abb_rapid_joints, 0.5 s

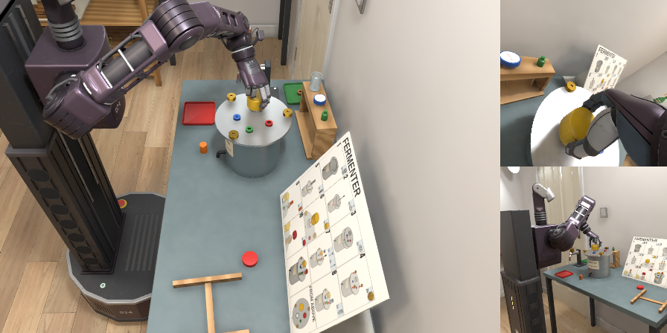R joints 127 -11 -131 85 -69 81 -45, 495 42 961, -1 0 -100, 52 -85 0, 52, tips 12 5 105, 19 70 105, 5 71 105, -9 36 47, -18 35 42. Torso joints 585. Base. Camera 453 -858 1722, 2 65 -76, 100 -2 1
MoveAbsJ [127.4,-10.8,-130.7,84.7,-69.3,80.9,-45.1], vmax, fine, tool0;
g_MoveTo 52.3;
Set_thumb [12.0,5.3,104.5];
Set_index [19.4,69.9,105.1];
Set_middle [5.0,70.5,104.9];
Set_ring [-8.6,36.0,46.9];
Set_little [-18.4,35.2,42.5];
Set_torso [585.1];
Set_base [0.0,0.0,0.0];

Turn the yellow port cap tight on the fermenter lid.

MoveAbsJ [125.4,6.4,-122.4,105.5,-99.1,65.5,-70.2], vmax, fine, tool0;
g_MoveTo 66.6;
Set_thumb [12.6,-0.4,104.6];
Set_index [19.4,78.9,105.1];
Set_middle [5.0,78.6,104.9];
Set_ring [-8.6,34.3,51.0];
Set_little [-17.3,33.6,48.5];
Set_base [-0.1,0.2,0.0];
